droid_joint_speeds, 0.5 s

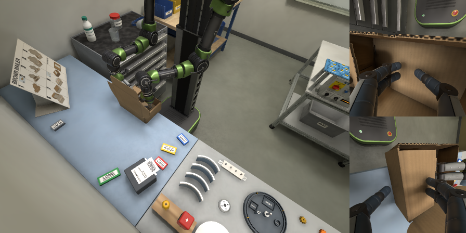R joints -6 1 100 -6 -102 -84, 465 -115 921, 1 57 -82, 2 82 57, 70, tips 0 -44 145, 12 44 147, -12 43 147. L joints -27 5 90 -14 -100 -65, 451 2 878, 1 -42 -91, 2 91 -42, 26, tips 0 22 145, 12 -21 146, -12 -21 146. Torso joints 750. Base. Camera 895 521 1711, -49 -29 -82, -59 80 7

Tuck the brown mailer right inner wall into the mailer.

[-0.14, 0.03, -0.18, -0.43, 0.04, 0.09, 0.45, 0.000, 0.000, 0.000, 0.000, -0.004, 0.000, 0.000, 0.000, 0.000, 0.00, 0.00, 0.00, 0.00, 0.00, 0.00, 0.60, 0.000, 0.000, 0.000, 0.000, 0.000, 0.000, 0.000, 0.000, 0.000, 0.000, 0.000, 0.000, 0.000]
